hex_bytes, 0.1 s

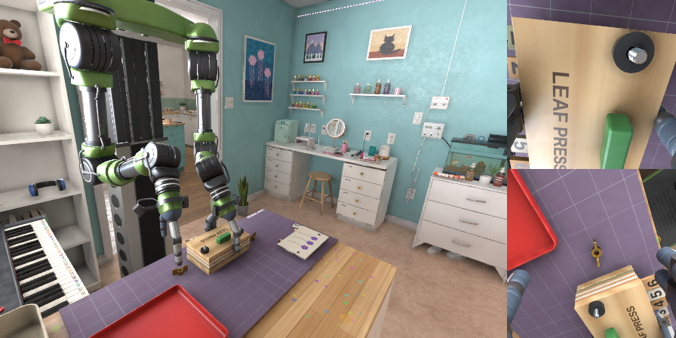R -201 393 562, 1 100 0, -48 1 88, 123, tips 0 -70 146, 12 70 146, -12 70 146. L -80 457 686, -1 100 1, 75 1 -66, 104, tips 0 61 146, 12 -60 146, -12 -60 146. Base. Camera 1370, 1 30 96, 100 -4 0

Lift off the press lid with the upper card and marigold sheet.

8008008008008008000728008008008008008008008008007FE8007F37FE7D08024AE800800800800800800800800800800800800
